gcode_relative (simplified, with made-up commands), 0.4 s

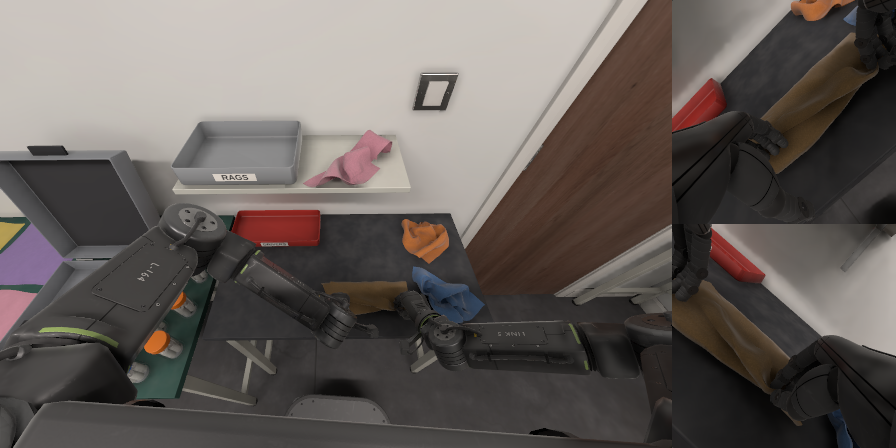R 387 -156 28, 19 15 -97, 95 21 22, 0, tips 13 37 103, 18 46 105, 3 45 104, -10 41 102, -23 43 92. L 349 -2 42, -14 -4 -99, -99 0 14, 60, tips 12 -3 105, 18 -76 106, 3 -76 105, -11 -76 102, -23 -77 91. Base. Camera 129 3 709, 63 4 -78, 6 -100 0

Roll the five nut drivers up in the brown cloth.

G4 P0
